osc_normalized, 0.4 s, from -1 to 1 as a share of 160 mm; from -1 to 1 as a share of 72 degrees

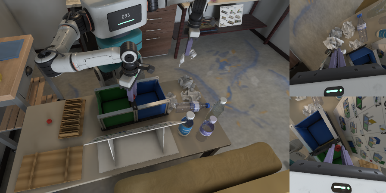R 465 -174 1002, -1 0 -100, 56 -83 -1, 27. L 398 252 1038, 0 -1 -100, 76 -65 0, 2. Base. Camera 892 -409 1616, -50 36 -79, 58 82 1

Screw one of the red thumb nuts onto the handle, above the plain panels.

[0.021, 0.036, -0.107, 0.000, -0.001, 0.018, 1.00, 0.000, 0.000, 0.000, 0.000, 0.000, 0.000, 1.00, 0.000, 0.000, 0.000]
